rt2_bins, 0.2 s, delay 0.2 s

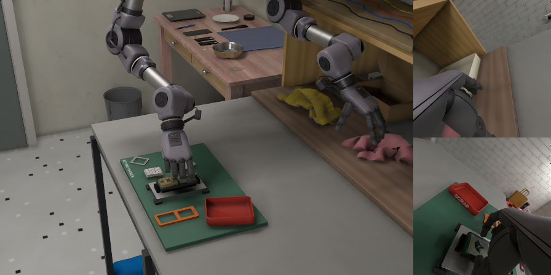R 371 -416 45, 4 -1 -100, 87 -48 4, 20, tips 16 22 108, 23 71 109, 5 43 74, -11 40 65, -27 37 59. L 642 -1 141, 1 -1 -100, -99 -14 -1, 96, tips 15 12 123, 26 -105 124, 5 -106 125, -16 -106 122, -40 -102 103. Base. Camera 1384 -1250 890, -65 59 -48, 68 74 -1

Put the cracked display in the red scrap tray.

0 128 128 128 128 128 128 211 128 131 128 128 125 128 128 128 128 128 128 128 128 128 128 128 128 128 128 128 128 0 128 128 128 128 128 128 128 128 128 128 128 128 128 128 128 128 128 128
